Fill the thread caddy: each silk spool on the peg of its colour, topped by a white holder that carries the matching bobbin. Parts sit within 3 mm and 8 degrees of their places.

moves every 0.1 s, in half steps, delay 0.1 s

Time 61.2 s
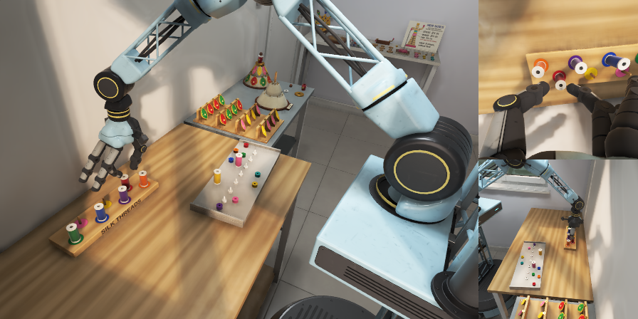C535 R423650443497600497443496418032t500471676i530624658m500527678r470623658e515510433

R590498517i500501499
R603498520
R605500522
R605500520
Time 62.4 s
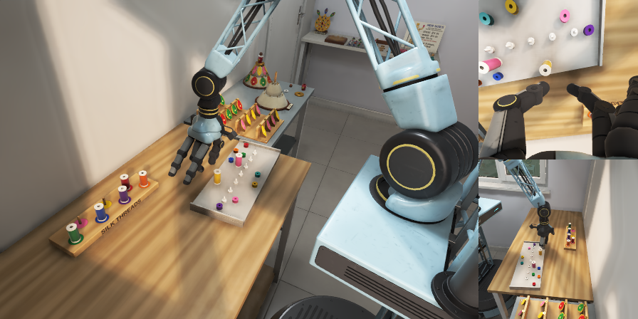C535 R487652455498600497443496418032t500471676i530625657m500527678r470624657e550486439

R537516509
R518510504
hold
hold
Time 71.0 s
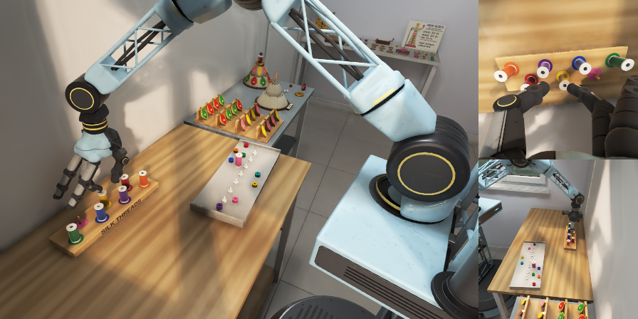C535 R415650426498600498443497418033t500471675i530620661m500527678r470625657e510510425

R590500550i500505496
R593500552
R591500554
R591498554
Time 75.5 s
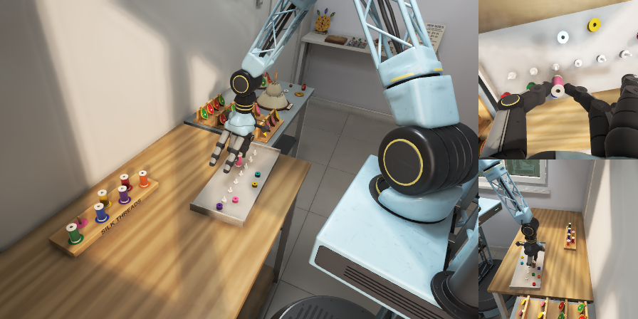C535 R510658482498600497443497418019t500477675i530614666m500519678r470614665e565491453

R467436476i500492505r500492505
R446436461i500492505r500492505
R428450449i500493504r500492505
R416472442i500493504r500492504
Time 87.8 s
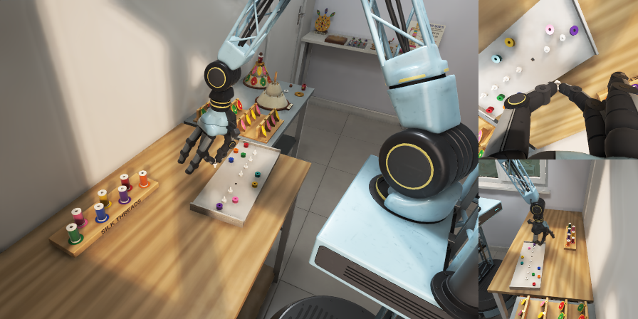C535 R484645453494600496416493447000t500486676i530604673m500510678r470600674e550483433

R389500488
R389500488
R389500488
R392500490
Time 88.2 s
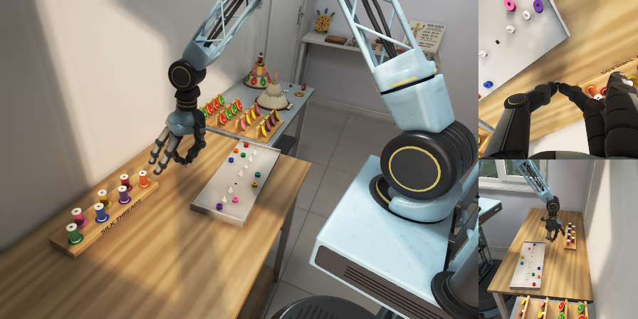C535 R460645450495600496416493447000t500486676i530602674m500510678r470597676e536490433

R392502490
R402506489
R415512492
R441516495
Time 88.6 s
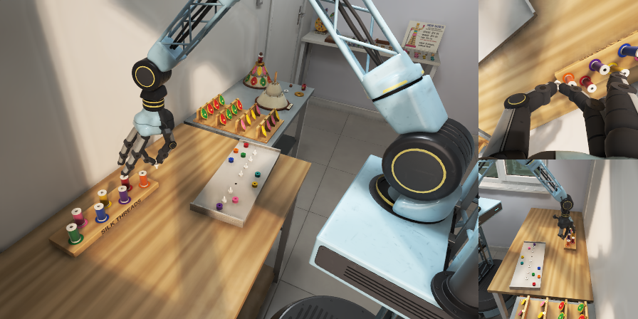C535 R438645448495600496415494447000t500486676i530602674m500510678r470597676e524500432

R464516495
R485508498
R496502499
hold
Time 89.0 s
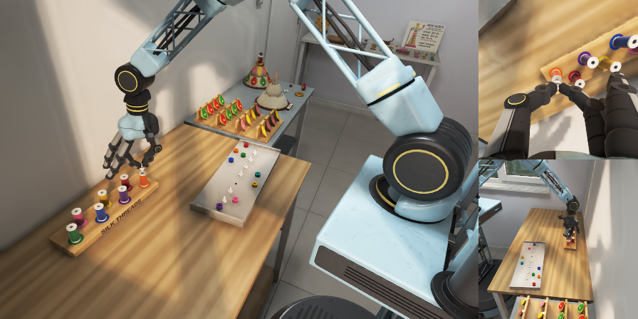C535 R431648447494600496415493447000t500486676i530602674m500510678r470597676e520503432

hold
hold
R502502499501498504500
R502504499503498505500
R502508499503500505500
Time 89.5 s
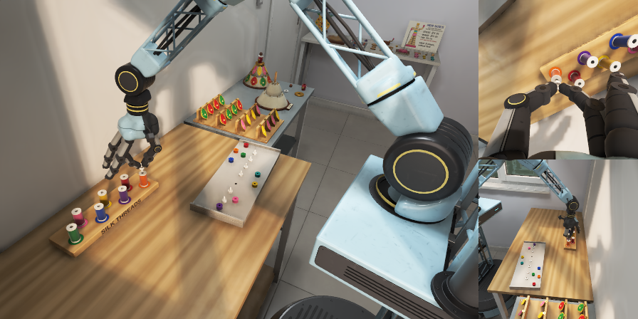C535 R431648448492600497416492446000t500486676i530602674m500510678r470597676e521502432

R500510500
R501512502
R501512502
R500512500
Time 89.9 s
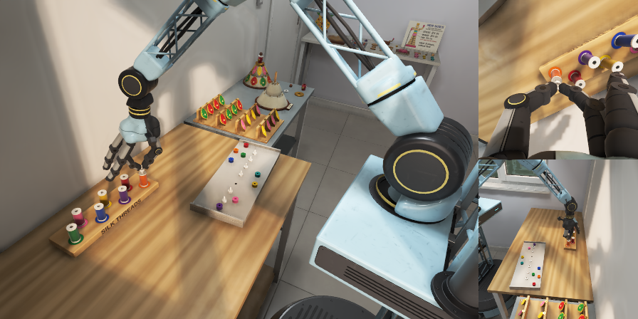C535 R431651448491600498416491446000t500486676i530602674m500510678r470597676e520503432

R500512500
R500508500
hold
hold
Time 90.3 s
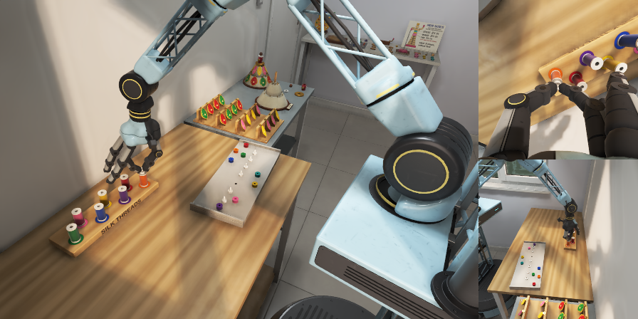C535 R431652448491600498416491446000t500486676i530602674m500510678r470597676e520504432

Rt500507498i500504498m500490496r500499500
Rt500502499i500501499m500497499
Rt500499500i500499500m500501500r500501500
Ri500499501r500501500
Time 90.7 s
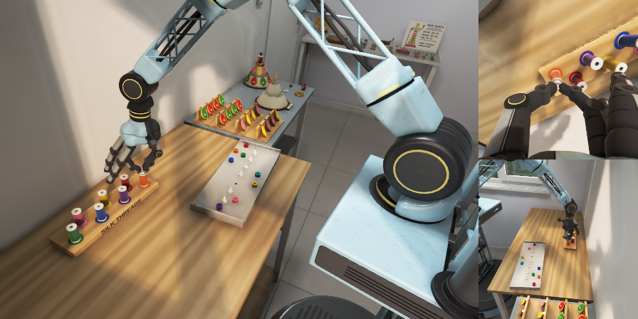C535 R431652448491600498416491446003t500485676i530602674m500511678r470597676e520504432

Rt500499500i500496502
Rt500499500i500497502m500501500
Rt500496500i500503499m500504500r500505497
Rt500493500i500512492m500508500r500513492
Rt500492500i500517489m500506500r500516490
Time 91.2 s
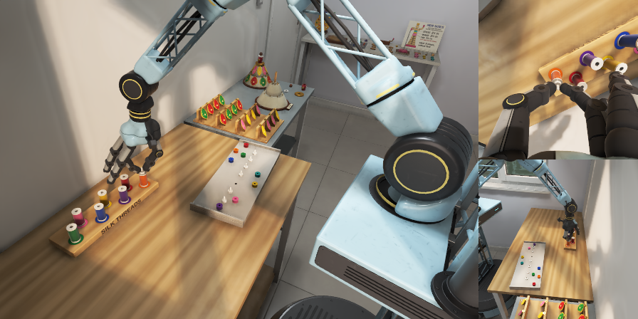C535 R431653447491600498416491446010t500482676i530605672m500515678r470602673e520504432

Rt500495500i500511492r500516489
R500498500t500499500i500516488r500514490
R500488500t500501500i500510492r500511491
R502476499t500502500i500509493r500507494
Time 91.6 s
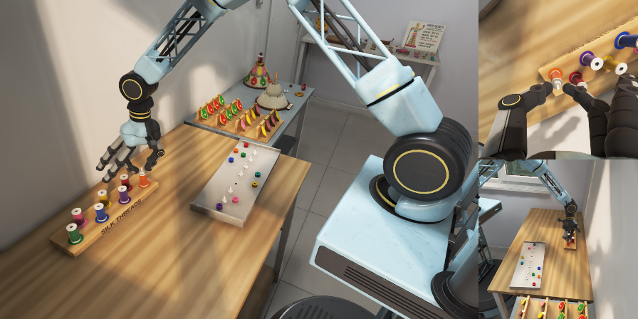C535 R431652447491600498416491446017t500478676i530618663m500519678r470620661e520504432

R504468501r500504497
R509468504i500504496
R525482510499500498500r500501499
R543494515
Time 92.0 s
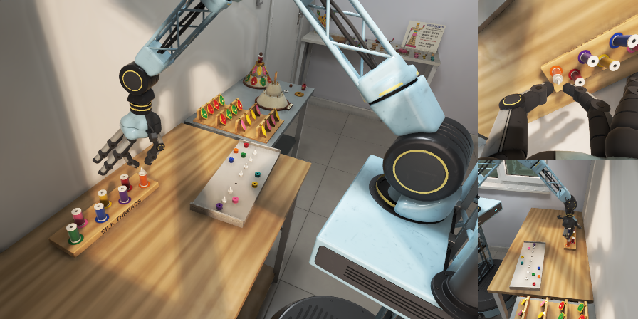C535 R434646448491600498416492446016t500479676i530623658m500519678r470625657e524500431

R566498524
R582500530r500504496
R592500533r500505496
R594500535498500499500
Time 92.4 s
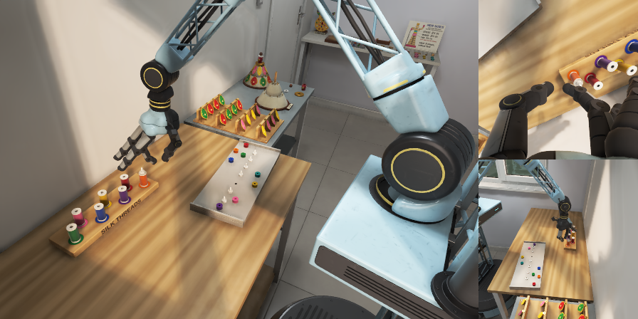C535 R450646454491600498416491446016t500479676i530624657m500519678r470622659e533494434

R594498535r500503497
R594500535
R594500535499500498500
R596500534499500496500
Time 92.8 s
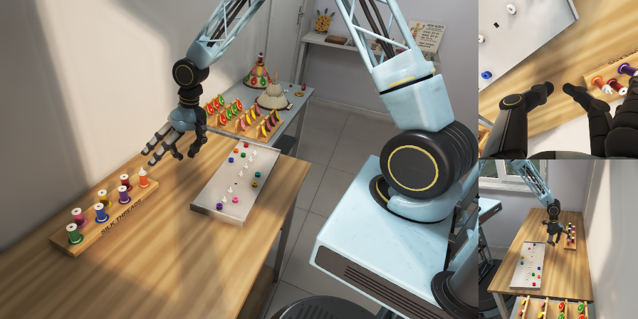C535 R470646462491600497416491446016t500479676i530625657m500519678r470625657e546488438

R596500534
R594500535
R592500535
R594502535499500498500
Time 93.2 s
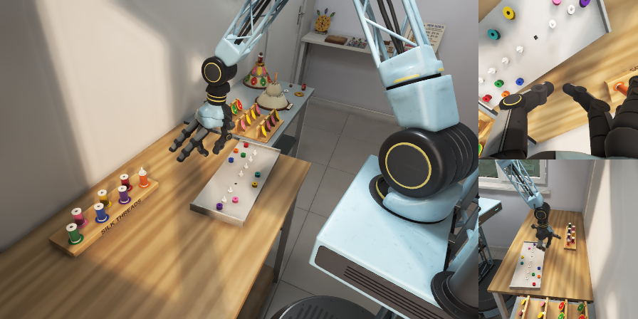C535 R491646469492600497416492446016t500479676i530625657m500519678r470625657e558484441

R596514532
R592528533
R583550532499500498500
R571564526
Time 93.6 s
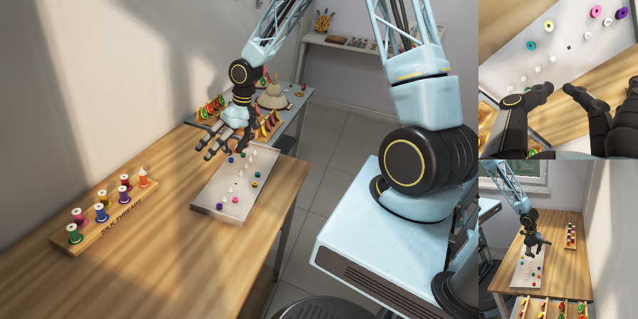C535 R510652476493600496416492446016t500479676i530625657m500519678r470625657e567485447

R550556518
R530536511
R512516505
R504504501
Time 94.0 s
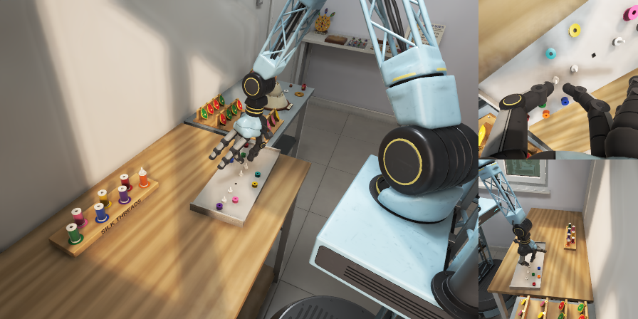C535 R517661479493600496416492446016t500479676i530624657m500519678r470625657e568490453

hold
hold
R498508501
R500516500
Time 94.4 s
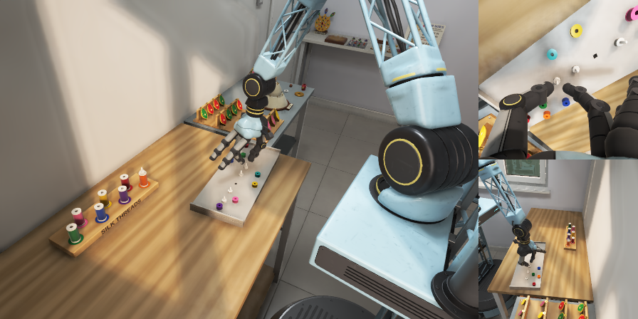C535 R518661479494600496416493446016t500479676i530625657m500519678r470625657e567490453

R500520500
R500520500
R500514500
R500508500
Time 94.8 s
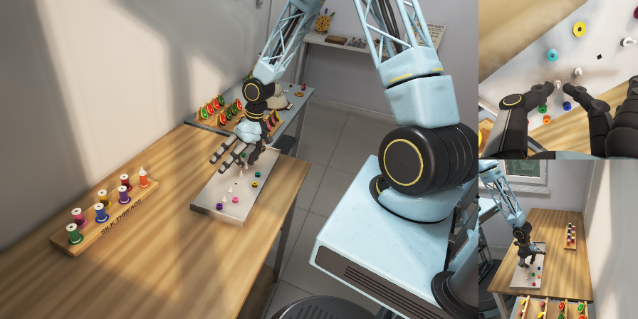C535 R518665479494600496416493446016t500479676i530625657m500519678r470625657e565492455

R499504498
hold
hold
hold
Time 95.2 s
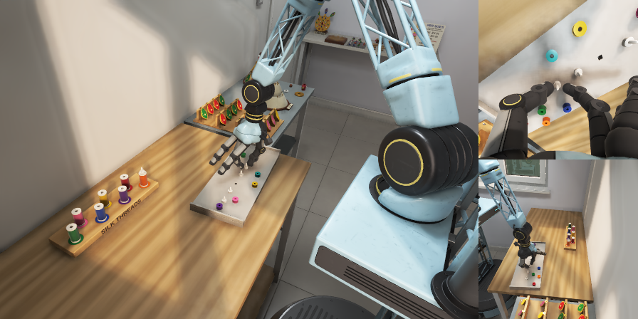C535 R518666479494600496416493446016t500479676i530625657m500519678r470625657e564493455

Rt500503500m500496500
Rt500505500m500495500
Rm500495500
Rt500505500m500494500
Rt500505500m500494500
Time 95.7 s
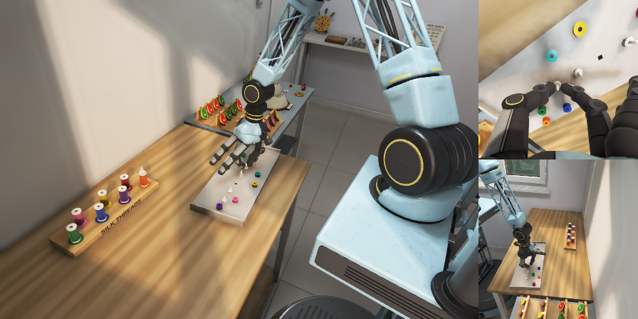C535 R518666479494600496416493446006t500484676i530625657m500513678r470625657e564493455

Rt500505500m500494500
Rt500501499m500497498r500499501
Rt500504498i500496503m500492496r500496504
Rt500508496i500493506m500486493r500493506
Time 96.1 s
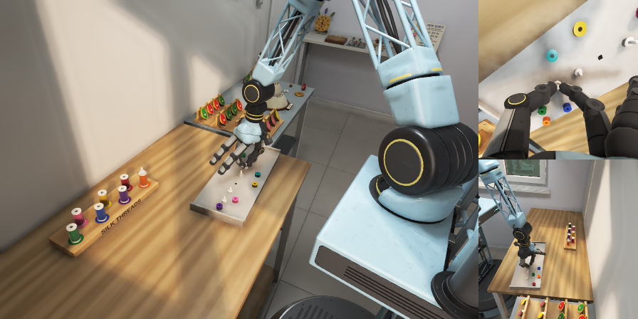C535 R518666479494600496416493446002t500485676i530624658m500511678r470624657e564493455

Rt500509496i500492506r500493506
R500492500t500510496i500492506m500486494r500492506
R500480500i500492506r500492506
R500460500i500492505r500492506
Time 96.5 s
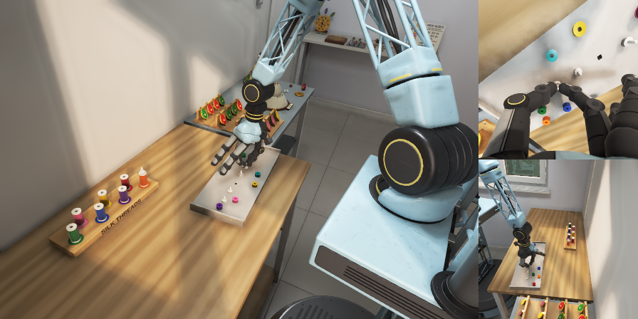C535 R517664479494600496416493446000t500486675i530614665m500510678r470615665e565491454

R498434499i500492505r500492505
R483420492i500492505r500492505
R469424484i500492504r500492505
R445444471i500492504r500492505
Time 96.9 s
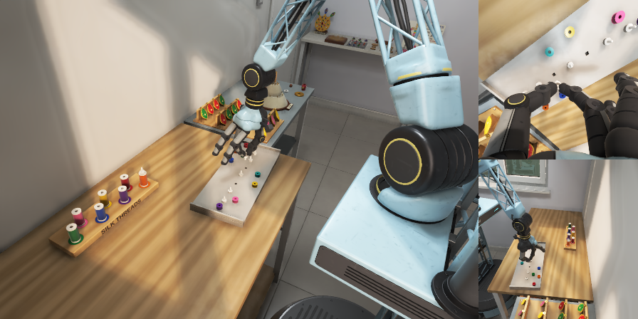C535 R514649477493600497416493446000t500486675i530604671m500510678r470605671e571483445

R424468462i500493504
R411486453
R406496451i500496503r500499500
R406500451i500496502
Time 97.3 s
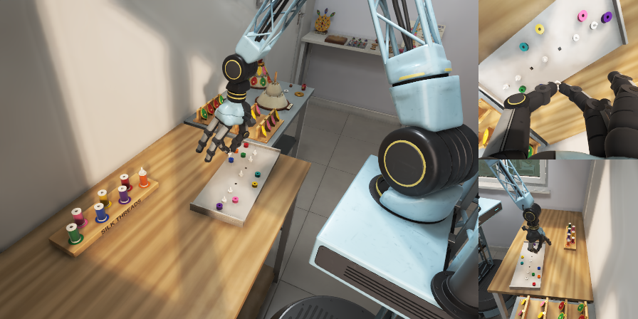C535 R496645468494600497416493446000t500486675i530598675m500510678r470599675e561482440

R406502451
R404502451r500498501
R404500449500500500500
R406500449
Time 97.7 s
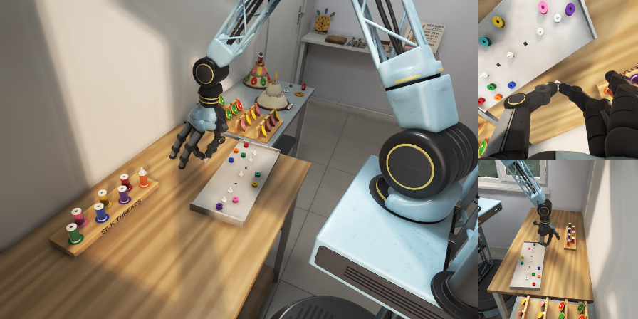C535 R476645457494600496416493447000t500486675i530595676m500510678r470598675e548485436

R406500449
R406500451
R406500451
R404500451
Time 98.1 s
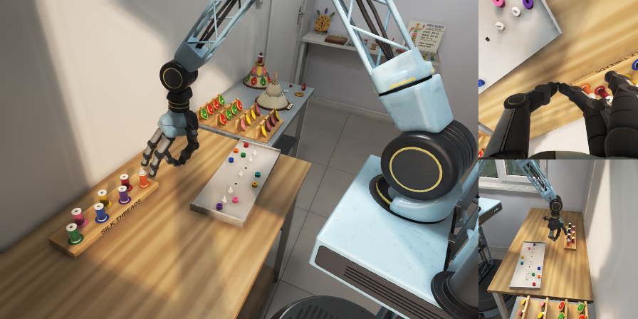C535 R456645446495600497416494447000t500486675i530594676m500510678r470597676e535490431

R404500451
R406500449
R406500449
R411502453
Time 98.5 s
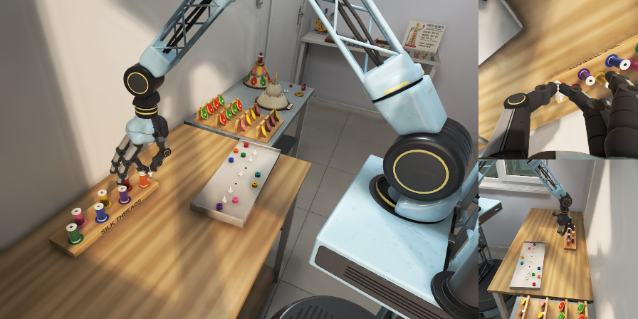C535 R435645436495600497416494447000t500486675i530594676m500510678r470597676e522497426

R420510457
R437516467
R459516478
R478512489
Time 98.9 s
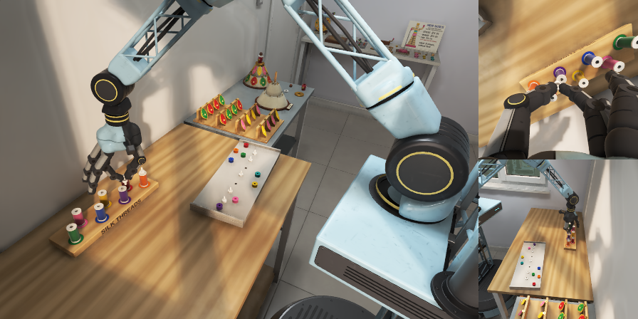C535 R421648428495600497416494447000t500486675i530595676m500510678r470597676e513504422

hold
hold
hold
hold
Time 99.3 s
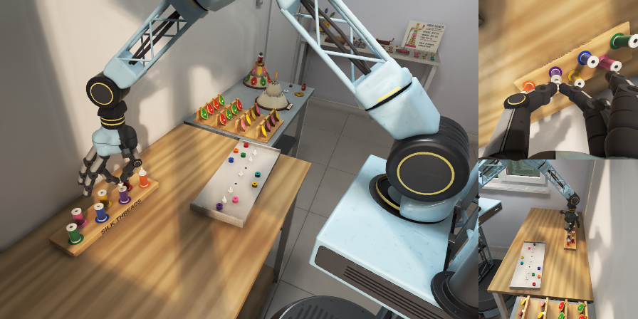C535 R420648428494600497416493446000t500486675i530595676m500510678r470597676e512505422

hold
R500502500
R502506501499500502500
R502510501
R502510501
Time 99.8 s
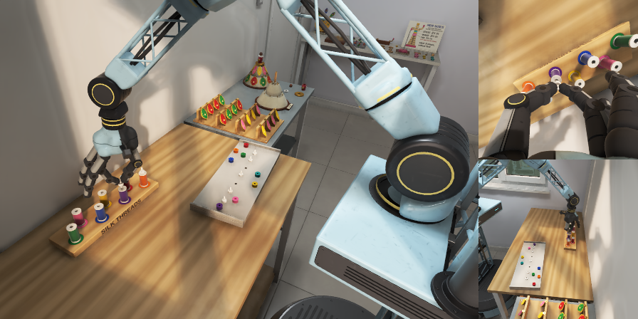C535 R421650428493600496416492447000t500486675i530595676m500510678r470597676e513505423

R499510498
R499512498
R500512500
R500510500
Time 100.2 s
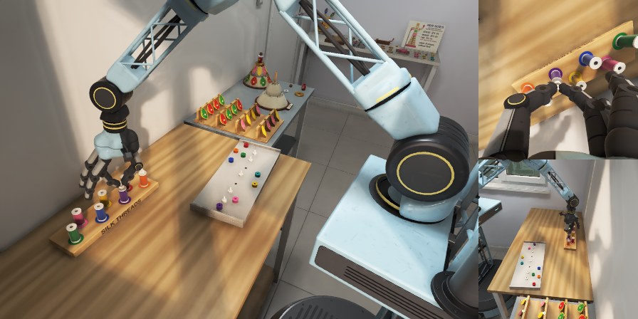C535 R421652428493600496416492447000t500486675i530595676m500510678r470597676e512506423

R500506500
R502504501
hold
R500500500
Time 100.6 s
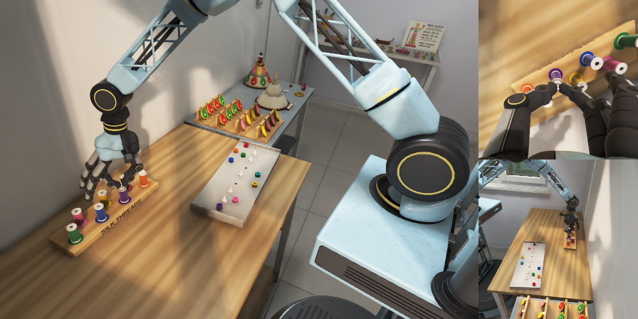C535 R421653428493600496416492446000t500486675i530595676m500510678r470597676e511507423

hold
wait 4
Rt500506497m500491496r500499500
Rt500502499m500497499
Rt500499500m500501500r500501500
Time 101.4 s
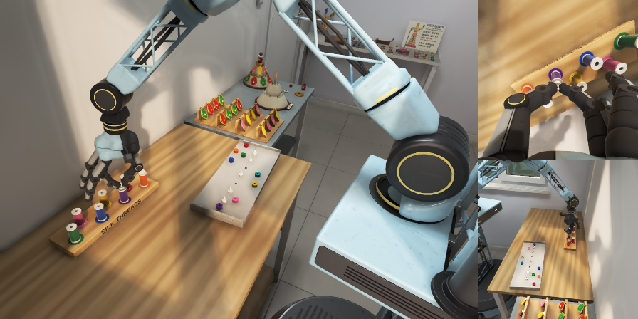C535 R421652428493600496416492447003t500486675i530595676m500512678r470597676e511507423

Rr500501500
Rt500499500m500501500
Rt500499500
Rt500496500m500503500
Rt500493500i500511494m500507499r500510494
Rt500492500i500517491m500506500r500515491
Rt500495500i500517491r500516490
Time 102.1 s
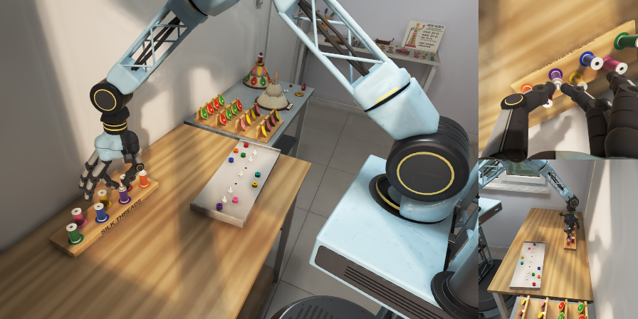C535 R421653428493600496416492447014t500480675i530603672m500517678r470605671e511507423

R501496502t500499500i500516490r500516489
R500486500t500501500i500514490r500513490
R502476499i500510491r500509492
R504466499r500505495
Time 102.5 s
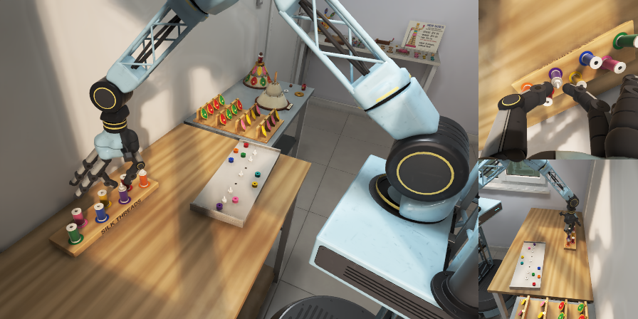C535 R421650428493600496416492447017t500479675i530621660m500518678r470622660e513505423

R511464501i500504496
R526476505i500505496
R548490510
R572498514i500505496
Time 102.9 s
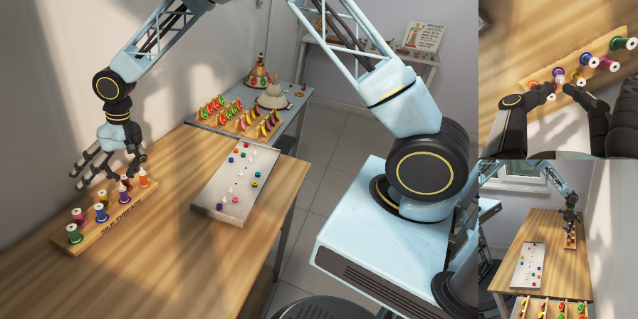C535 R426645429493600496416492446016t500479675i530623658m500518678r470624657e518500423

R590498517i500502498
R600500519
R603500520
R603500520i500502498
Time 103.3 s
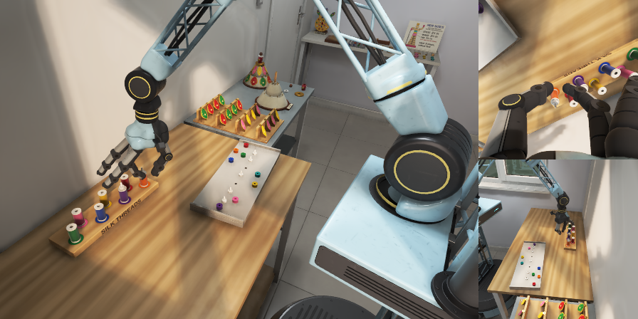C535 R447645433492600496416491446016t500479675i530623659m500518678r470624657e529491425

R605500520
R605500522
R603500522501502498500
R603500520
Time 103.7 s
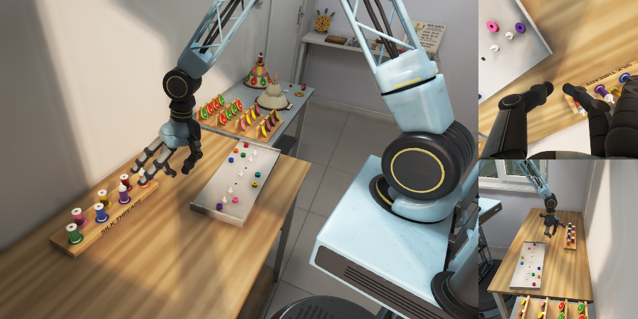C535 R469645437492600496416492447016t500479675i530623659m500518678r470624657e541483426

R602504518
R605518520
R601534521
R590556517
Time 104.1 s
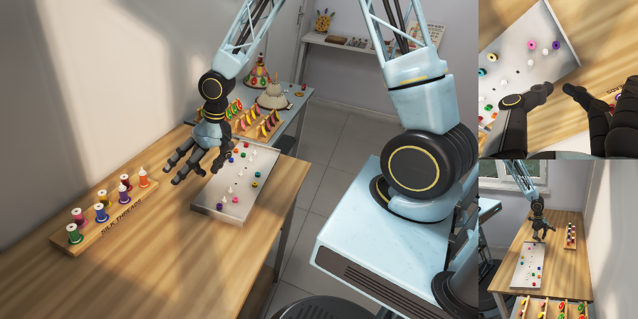C535 R491649441493600497416492447016t500479675i530623659m500518678r470624657e551479428

R576566515499500498500
R555558510
R533536506
R515516502
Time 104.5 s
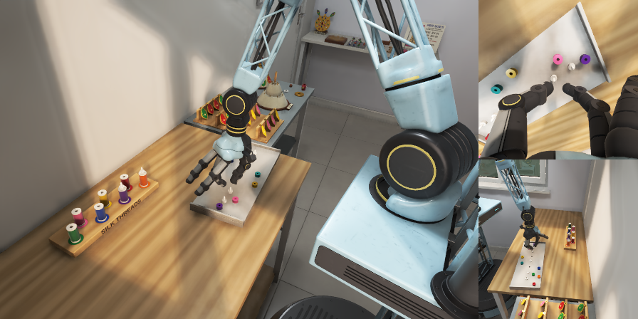C535 R503660444493600496416492447016t500479675i530623659m500518678r470624657e549484435

hold
hold
R500500500
R500508500
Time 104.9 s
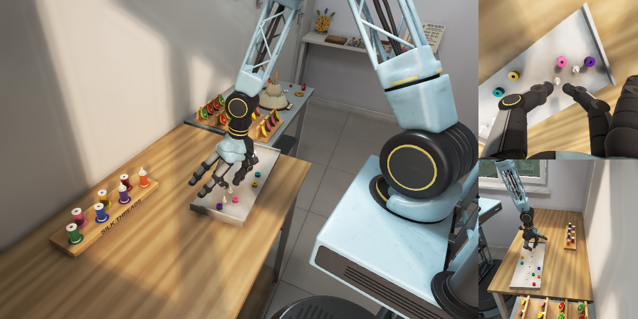C535 R504661444493600496416493447016t500479675i530623659m500518678r470624657e549484435

R500516500
R498520501
R500520500
R500514500
